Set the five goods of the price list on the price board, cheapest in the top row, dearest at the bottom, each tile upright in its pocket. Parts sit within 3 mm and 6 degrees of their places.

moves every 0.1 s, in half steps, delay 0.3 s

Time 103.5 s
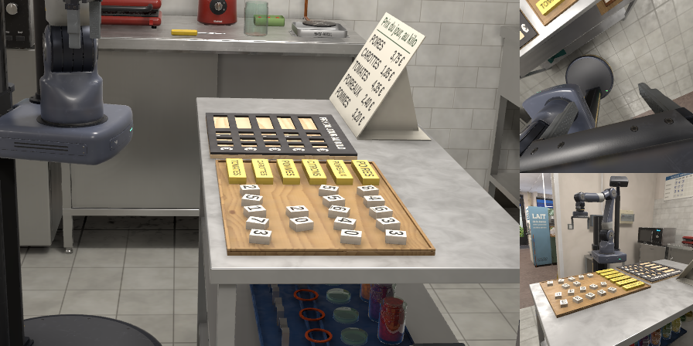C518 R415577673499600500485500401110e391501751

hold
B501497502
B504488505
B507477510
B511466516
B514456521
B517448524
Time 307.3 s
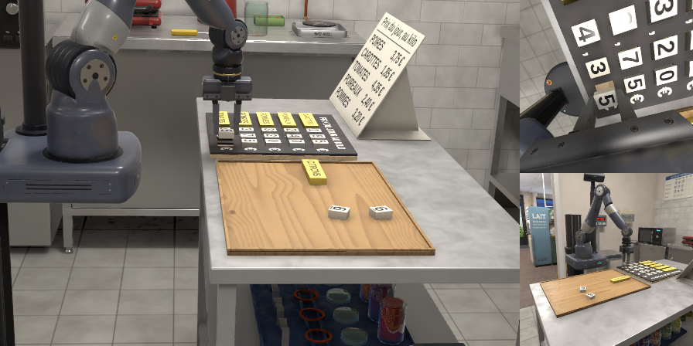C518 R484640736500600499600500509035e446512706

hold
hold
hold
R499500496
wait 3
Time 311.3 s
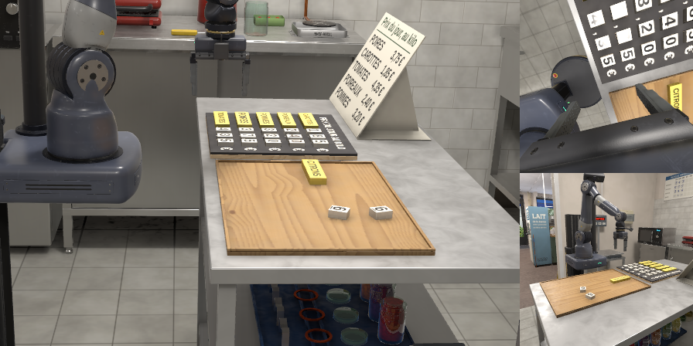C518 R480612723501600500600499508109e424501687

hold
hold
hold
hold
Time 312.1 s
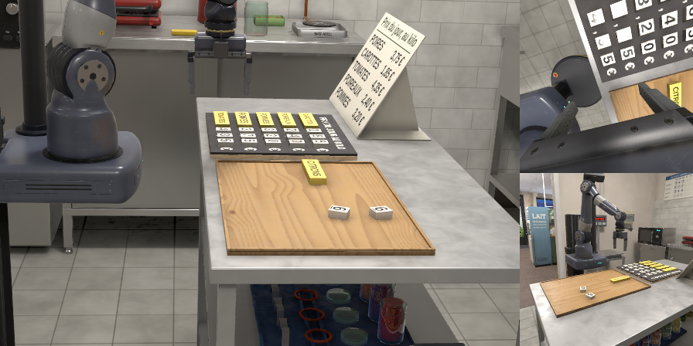C518 R480612723500600500600500508110e424501687

done
